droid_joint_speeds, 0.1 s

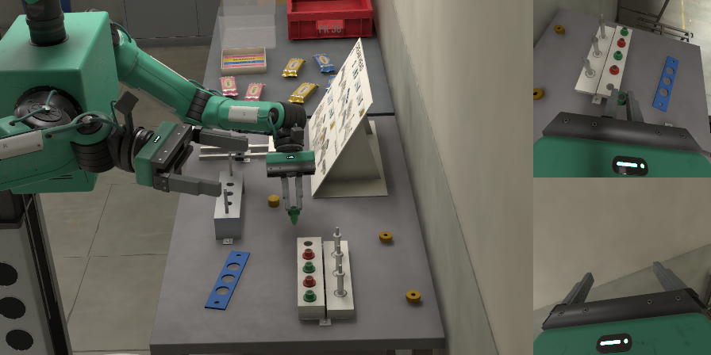R joints 68 123 -52 131 41 -31 -106, 450 -588 567, 96 -28 -7, -28 -96 -6, 110. L joints 36 29 -47 106 -108 71 -35, 537 12 117, 4 -70 -71, -100 -6 0, 16. Torso joints 706. Base. Camera 557 -1699 1195, -4 86 -51, 100 2 -5

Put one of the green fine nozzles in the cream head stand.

[0.01, 0.00, -0.02, -0.01, -0.01, 0.01, 0.00, 0.00, -0.36, 0.49, 0.31, 0.56, 0.18, 0.05, -0.01, 1.00, 0.002, 0.000, 0.000, 0.00]
